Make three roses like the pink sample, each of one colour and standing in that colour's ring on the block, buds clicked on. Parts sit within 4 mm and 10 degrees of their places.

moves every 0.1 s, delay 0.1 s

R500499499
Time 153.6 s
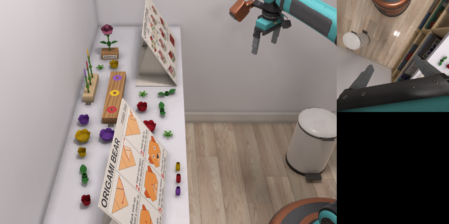C542 R592690558500600500425500434110

B502499503
B509497509
B518494518
B528491528
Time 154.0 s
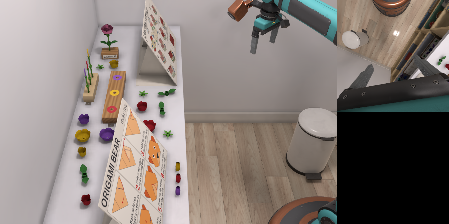C542 R589690559500600500426500433110

B536488538
B544486546
B552484553
B558482560
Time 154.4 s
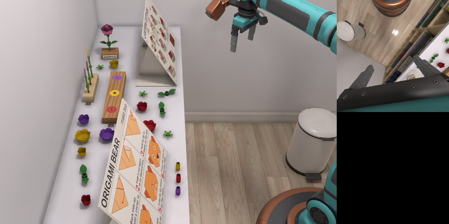C542 R568691564500600500434500425110

B563481565
B567481569
B570480572
B571480574
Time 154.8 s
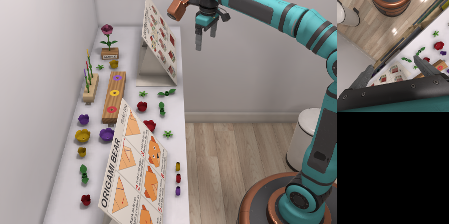C542 R530691567500600500449500414110

B571480573
B569480571
B567481569
B563482565
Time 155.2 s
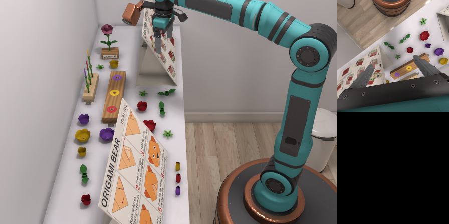C542 R490691562500600500467500405110

B558483560
B551484553
R502498499 B543486546
B535489537
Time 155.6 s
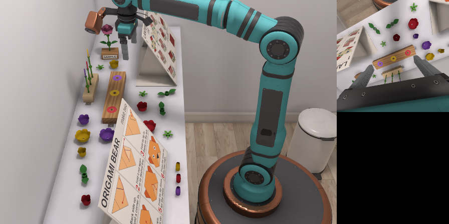C542 R458691551500600500483500401110

B527491529
B518494519
B509497509
hold
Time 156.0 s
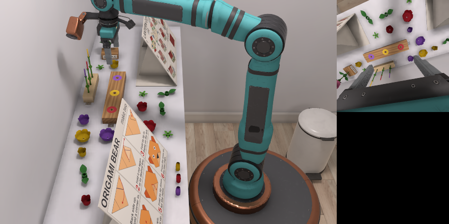C542 R445691545500600500491500400110

hold
hold
hold
hold
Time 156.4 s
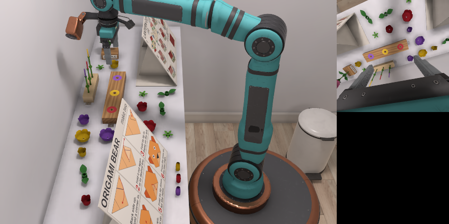C542 R445690545500600500491500400110

hold
R499497502500495500492
R496496506500489499473
R492499511500480498500
R489505516500473497477
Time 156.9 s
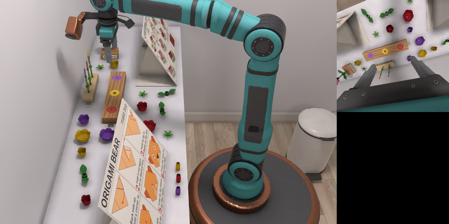C542 R445690546500600500495500400083

R485511522501465496500
R483513526501459496480
R481513529502454496500
R480511529502453496488
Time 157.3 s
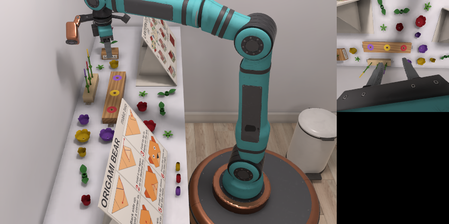C542 R440693552504600502531500405042

R479509530503452496500
R478509530504453496496
R478509530505452497500
R478510530505453498500
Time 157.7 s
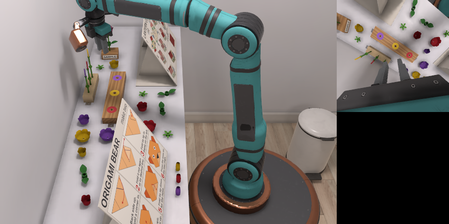C542 R432697562506600507576500435026

R478511531505452498500
R477511531505453499500
R476511531506452499500
R476510529506453500500
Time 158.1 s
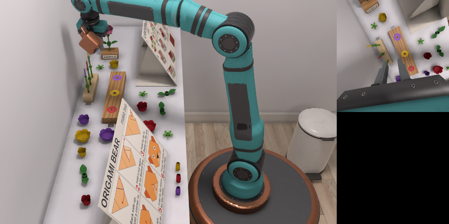C542 R425701573502599515599500485026

R477510528506455501500
R479508526505458502500
R482507523504463502500
R484506519503467502500
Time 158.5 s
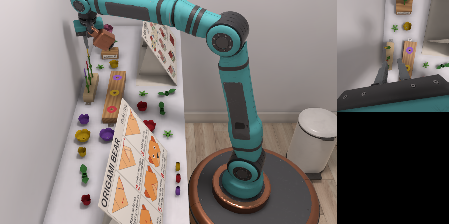C542 R417704582492598520593500537026

R487505515503473502500
R490504511502478502500
R494502508502484501500
R496501505501489501500
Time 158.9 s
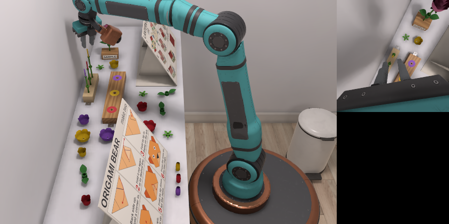C542 R411707588483597518575500566026

hold
hold
hold
hold
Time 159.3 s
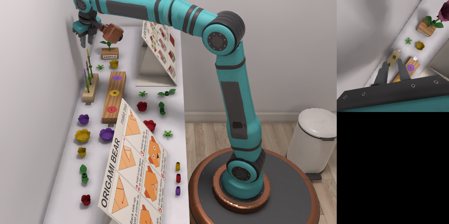C542 R410707590481597517568500573026

hold
hold
hold
hold
hold
R501497498
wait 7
R500508501
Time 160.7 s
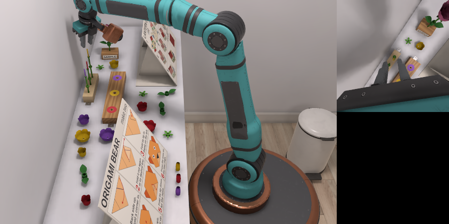C542 R410707590481597517568500573026

R498517503
R498525504
R499526502
R501524500
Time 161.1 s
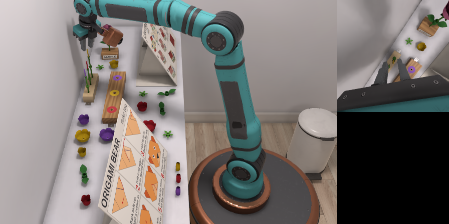C542 R409713591481597517568500573026

R501521499
R501514499
hold
hold
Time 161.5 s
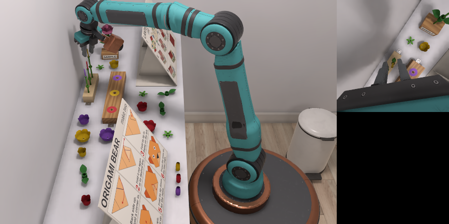C542 R409720591481597517568500573026

hold
R501498499501500500474
hold
hold
hold
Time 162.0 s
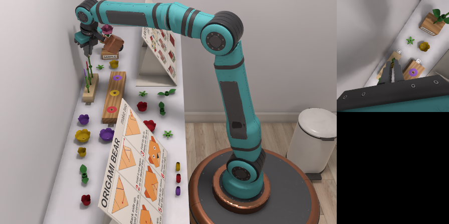C542 R410720591481597518568500573004

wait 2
R501489499
R501480499
R501470499
R502468498
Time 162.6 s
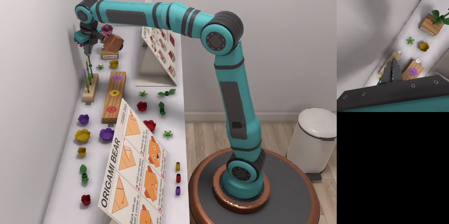C542 R409718591481597518568500573004

R507472494
R515478487
R528485476
R539489466
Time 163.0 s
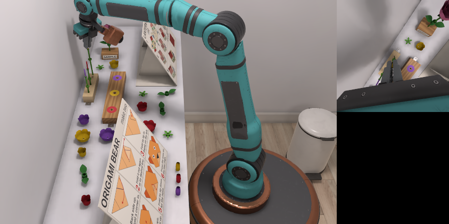C542 R411709590481597518568500573004

R545492457
R546493452
R542498453
R538502458
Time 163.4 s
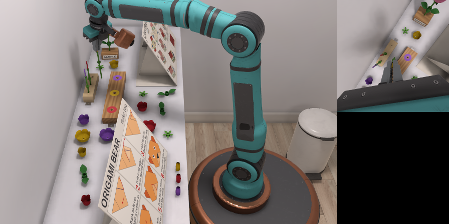C542 R424706577481596519568500573004

R532505466
R526506473
R520504480
R513503486
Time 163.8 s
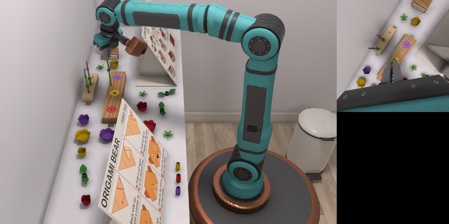C542 R436707565481596518568500573004

R508501492
hold
hold
hold
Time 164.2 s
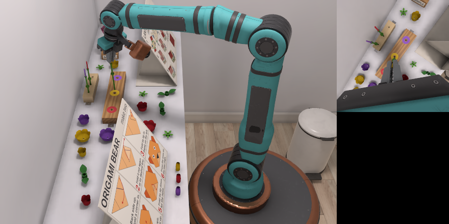C542 R439709562481596518568500573004

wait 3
R501505499501500501508
R501511498
R501516498
R501517499500499501500
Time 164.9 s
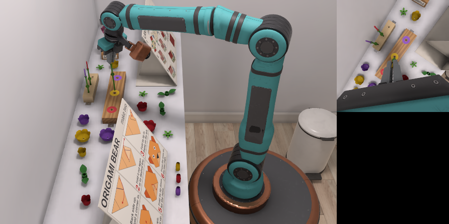C542 R439710561480596519568500573004

R501516499500499501508
R501516499
R500515498500500501500
R500514498
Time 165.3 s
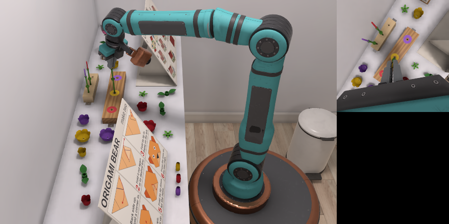C542 R439716561479596519567500574004

R500510499
R501505499499500500508
hold
R501499499
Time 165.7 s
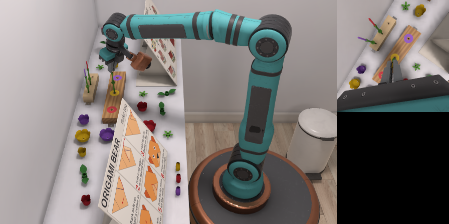C542 R439720561479596519568500574005

hold
hold
R501499499500500501520
hold
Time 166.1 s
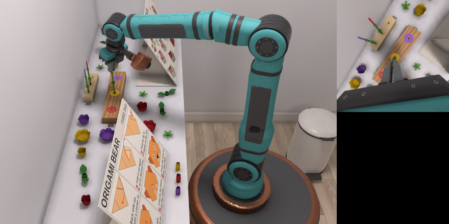C542 R439720561479596518568501574014

hold
R501498500500500500500
R500493500
R500484500
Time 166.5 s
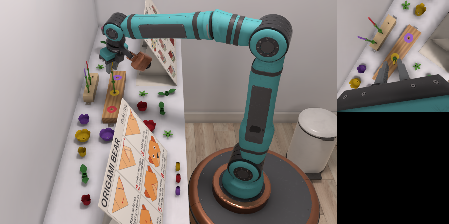C542 R439720561479596518568501574024

R500475499
R501469499
R496471499
R486477501501500501500
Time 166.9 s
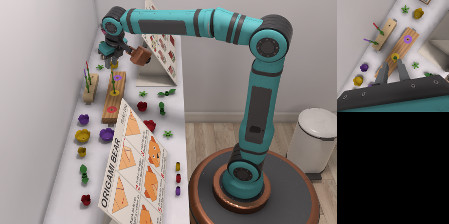C542 R439713561479596518568501574024

R472488502
R458498503502500502500
R451505503503500503500
R450507502504500503500
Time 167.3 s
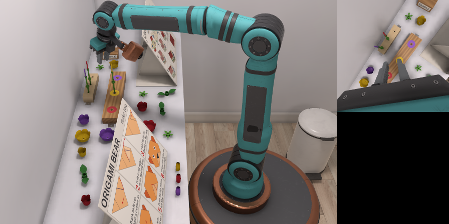C542 R429709562478596519568501574024

R456507501504501503500
R463507502
R472506501502500502500
R480504501
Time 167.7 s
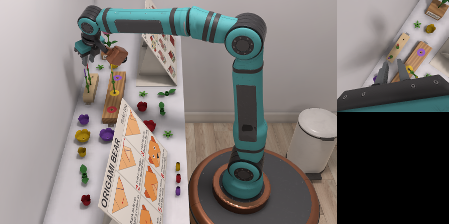C542 R414712562476594523568500573024

R489503500
R495501500
hold
hold
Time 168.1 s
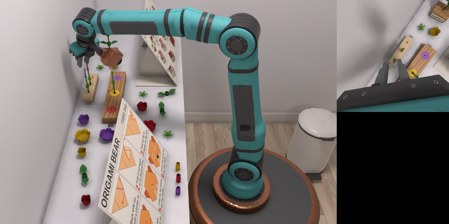C542 R410713563475594524568500573024

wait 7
R501508500
R501518500499500500500
R501526500
R501527500
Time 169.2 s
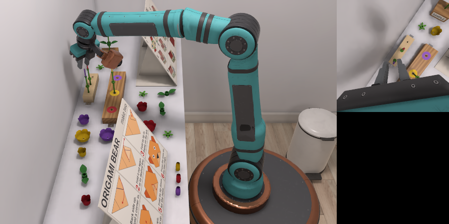C542 R410717563475594523568500573024

R501524499
R501521499
R501514499
hold
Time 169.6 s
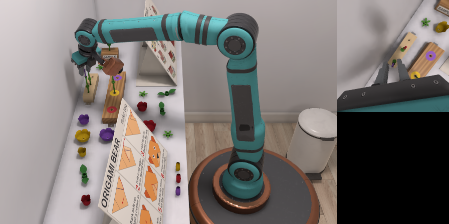C542 R410725563475594523568500573024

hold
hold
R501498499500500500475
hold
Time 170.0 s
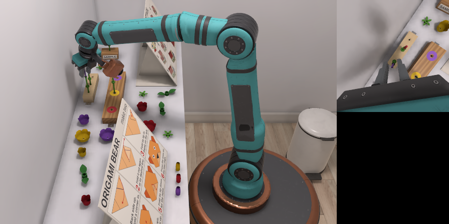C542 R410726563475594523568500573024

hold
hold
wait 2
R501490500
R501480500
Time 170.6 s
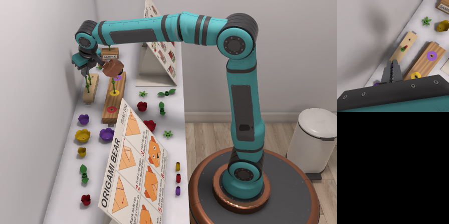C542 R410726563475594523568500573004

R501471500
R502469500
R507472503500501500500
R514478509
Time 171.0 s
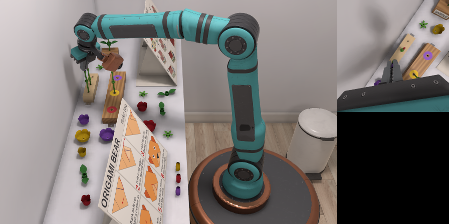C542 R410718563475594523568500574004

R525485519500503499500
R536491528500504499500
R544493537500505499500
R546494541500505500500
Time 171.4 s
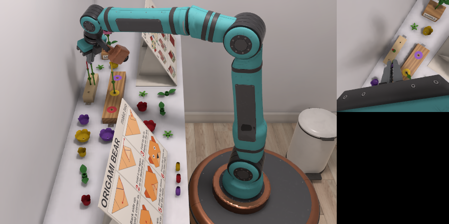C542 R418713570476594523570500571004

R544496540500504500500
R539500536500504500500
R532504529
R526505523501503500500
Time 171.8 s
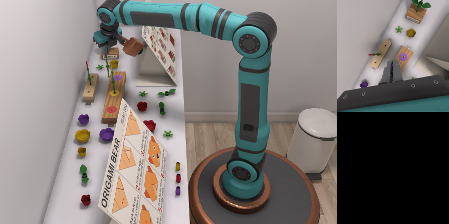C542 R432713583477594524573501568004

R519505517501503500500
R514503512
hold
R504499502
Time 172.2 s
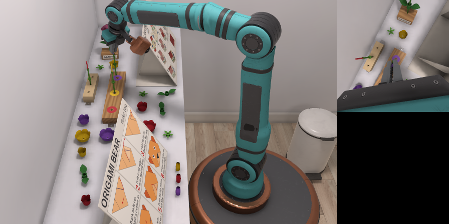C542 R438715589478594525575500566004

hold
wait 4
R501505499500500500508
R501511498
R501516498
